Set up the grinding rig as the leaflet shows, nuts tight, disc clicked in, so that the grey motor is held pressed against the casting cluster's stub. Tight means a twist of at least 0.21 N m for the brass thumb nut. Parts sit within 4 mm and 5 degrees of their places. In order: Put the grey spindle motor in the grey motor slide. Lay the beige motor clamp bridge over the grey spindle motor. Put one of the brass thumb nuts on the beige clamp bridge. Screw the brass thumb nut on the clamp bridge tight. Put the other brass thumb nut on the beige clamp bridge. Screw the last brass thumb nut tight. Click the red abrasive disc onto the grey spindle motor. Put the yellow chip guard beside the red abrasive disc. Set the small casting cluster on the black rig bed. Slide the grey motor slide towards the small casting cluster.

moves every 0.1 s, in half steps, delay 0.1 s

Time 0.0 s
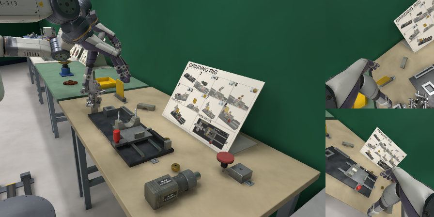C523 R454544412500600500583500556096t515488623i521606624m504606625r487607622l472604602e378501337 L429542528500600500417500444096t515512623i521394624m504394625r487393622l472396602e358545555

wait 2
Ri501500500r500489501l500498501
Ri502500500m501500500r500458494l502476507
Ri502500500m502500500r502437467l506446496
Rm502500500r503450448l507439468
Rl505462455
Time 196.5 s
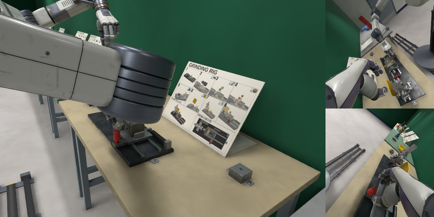C523 R458587423500600500444500583042t515519624i524576625m506576625r490540566l479539560e487521325 L435528495501600500444501583040t516481624i524426626m507426625r490460566l479461560e356512489

R500544500t500508498i500496499m500496499r500500498l500500498
R500540500t500502501i500496501m500496501r500500501l500500501
R500526500i500497501
R500512500t500500501i500497501m500496501
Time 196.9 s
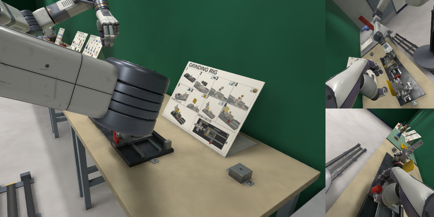C523 R458595423500600500444500583030t515526624i523571625m506571625r490540565l478539559e484526326 L435528495501600500444501583040t516481624i524426626m507426625r490460566l479461560e357512489

R500504500t500504500i500494500m500495500
Rt500505500i500493500m500495500
Ri500493500m500495500
Rt500499500i500493500m500495500
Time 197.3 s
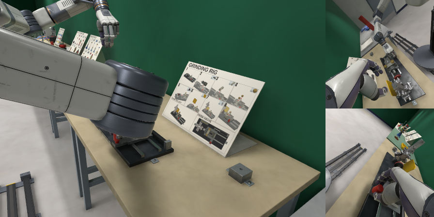C523 R458596423500600500444500583021t515529625i524565626m506565625r490540566l478539560e484527326 L435528495501600500444501583040t516481624i524426626m507426625r490460566l479461560e357512489

Ri500493500m500494500
Rt500503499i500498499m500499499
Rt501513497i499496498m500496498r500500498l501500498
Rt502522493i498492496m499493496r500500497
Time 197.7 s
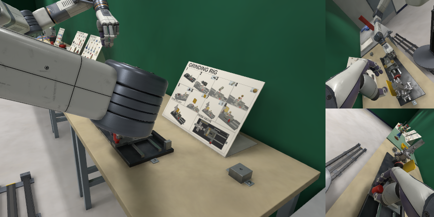C523 R457596423500600500444500583019t515528625i524560626m506562626r490540566l478539560e484527326 L435528495501600499444501583040t516481624i524426626m507426625r490460566l479461560e356512489

Rt502522493i498491497m499491496r500500497l501500497
Rt501517495i499492497m500492497r500500497
R498500504r500500497l501500497
R494500511t501516495r500500497
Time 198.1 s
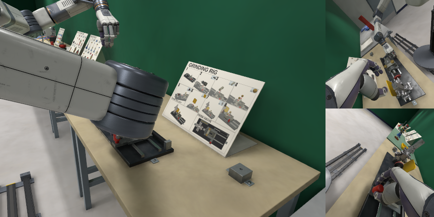C523 R458596423500600500444500583016t515531624i524560625m506562625r490540562l479539557e484527326 L435528495501600500444501583040t516481624i524426626m507426625r490460566l479461560e357512489

R489500518t501518495r500500497l500500498
R484500524t501522493i498492498m499493497r500500497l500500498
R478500530t501525492m499493497l500500498
R476500534t502526491r500501498l500501498e489496530
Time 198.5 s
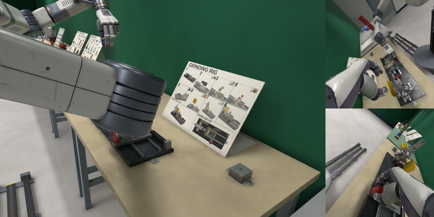C523 R456596424500600499444501583016t516527625i523557625m506559624r490540559l479540554e483527328 L435527494501600500444501583040t516481624i524426626m507426625r490460566l479461560e357512489

R476500537m500495498e487500530
R481500530t502526491i499492497m500493497r500501499l500501499e486508526
R484500522t501517495i499493497m500494497r500501499l500501499e486514517
R491500514i498491497m500491496e488514513
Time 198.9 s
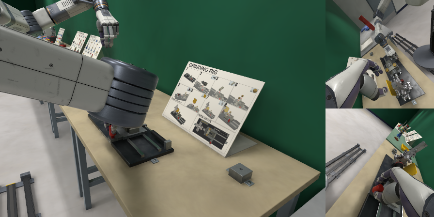C523 R451596432500600500444500583015t516532624i524561626m506564626r490541557l478541552e480528334 L435528496501600499443501582040t516481624i524426626m507426625r490460566l479461560e356512489

R495500507t501516494i497489496m500488495r499501499l500501499e491512508
Rt501519493r499501499
Rt501515495i498492497m500492497
Rr500501499
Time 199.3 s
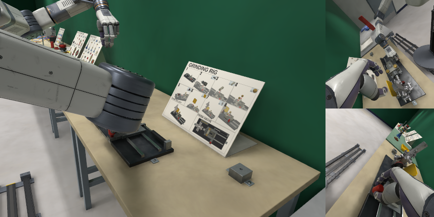C523 R451596433500600500444500583015t515531624i524560625m506563625r490542556l478542551e479530336 L435528495501600500444501583040t516481624i524426626m507426625r490460566l479461560e357513489

Rt501517494
Rt501514496i499494498m500494498r500501500
Rt500505499i500498499m500498499r500500501
Rt500499500i500501500m500501500r500499500e496510498
R498498501t500497500i500503500m500503500e493516495
R500496500t500495500i500505500m500505500e493514495
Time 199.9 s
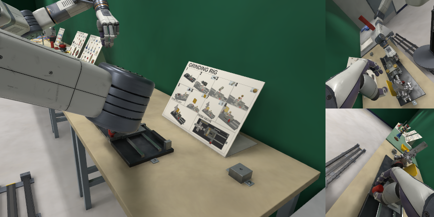C523 R451596433500600500444500583018t515529625i524560625m506563625r490542556l478542551e478531336 L435528495501600500444501583040t516481624i524426626m507426625r490460566l479461560e357512489

R500490500t500489500i500514500m500512500r500499504l500498504e499504498
R502484499t500491500i500512500m500509500l500499503
R502464499t500495500r500499507l501498506
R500446494i500502500l500500503
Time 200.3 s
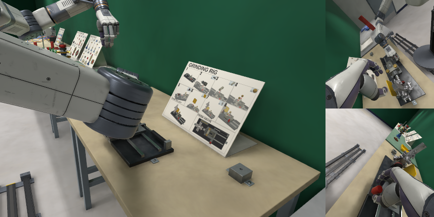C523 R450594433500600500444500583038t515520625i524572625m506573625r490541559l478540554e478532335 L435528495501600500444501583040t516481624i524426626m507426625r490460566l479461560e356512489

R501434483t500501500r500500504l500500503
R505428469r500500502l500500502
R506426458r500500502
R506430452
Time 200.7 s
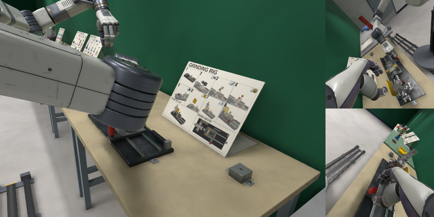C523 R451581430500600500444500583040t515519625i524575625m506574625r490540564l478540558e482526332 L435528495501600499444501583040t516481624i524426626m507426625r490460566l479461560e356512489

R506438458r500500501l501500501e525464462
R505452466e519468473
R503468479l501499501
R501480486
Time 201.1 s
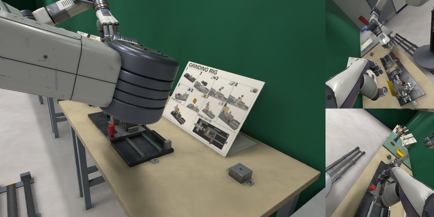C523 R452568421500600500444500583040t515519625i524574625m506574625r490540566l479540559e488519324 L435528495501600499443501583040t516481624i524426626m507426625r490460566l479461560e356512489

R500490494
hold
hold
hold
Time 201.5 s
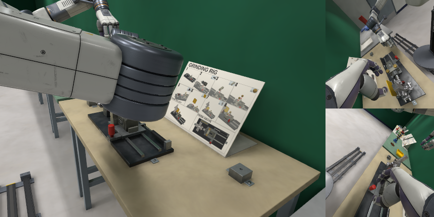C523 R452565419500600500444500583040t515519625i524574625m506574625r490540566l479539560e489518322 L435528495501600499444501583040t516481624i524426626m507426625r490460566l479461560e356512489

hold
hold
hold
hold
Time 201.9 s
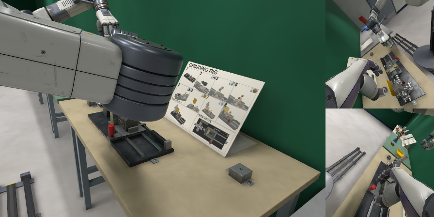C523 R452565419500600500444500583040t515519625i524574625m506574625r490540566l479539560e489518322 L435528495501600499444501583040t516481624i524426626m507426625r490460566l479461560e356512489

hold
hold
hold
hold
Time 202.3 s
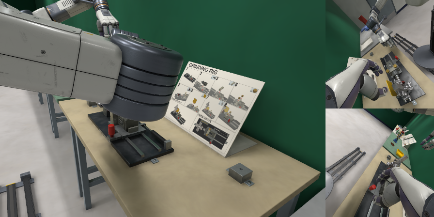C523 R452565419500600500444500583040t515519625i524574625m506574625r490540566l479539560e489518322 L435528495501600500444501583040t516481624i524426626m507426625r490460566l479461560e356512489

done
